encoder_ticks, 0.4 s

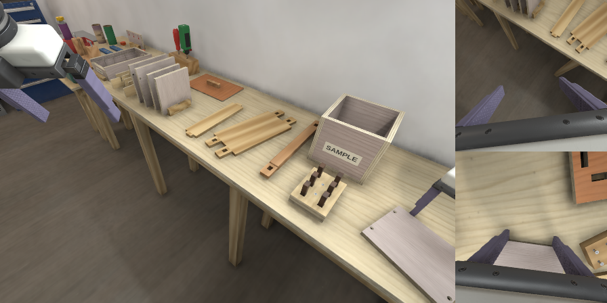R joints 56 83 -66 103 -102 80 -99, 398 -493 17, 5 -9 -99, -87 -49 0, 100. L joints 119 59 -95 108 -87 89 -131, 502 284 267, 39 0 -92, 0 -100 0, 128. Torso joints 372. Base. Head 0 43. Camera 153 0 496, 73 0 -68, 0 -100 0
2682,2997,1297,3219,887,2959,923,100,3398,2722,962,3282,1055,3058,559,128,372,0,0,2048,2048,2538

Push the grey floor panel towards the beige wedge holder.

2668,3008,1294,3321,871,2963,997,100,3398,2722,962,3282,1055,3058,559,128,372,0,0,2048,2050,2537
